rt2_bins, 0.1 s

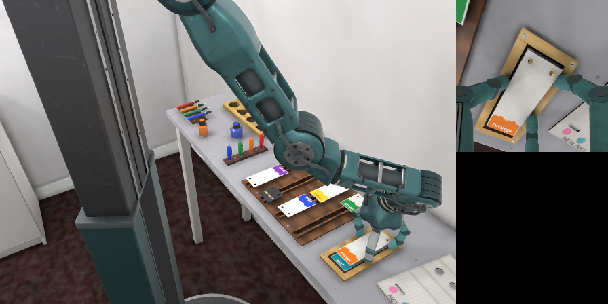R 458 9 19, 0 0 -100, 50 -87 0, 71, tips 0 -44 153, 38 22 152, -38 22 153. Base. Camera 151 -603 752, -5 81 -58, 100 2 -5

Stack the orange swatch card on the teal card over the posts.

0 128 128 128 128 128 128 123 128 128 128 129 129 128 127 129 128 128 128 128
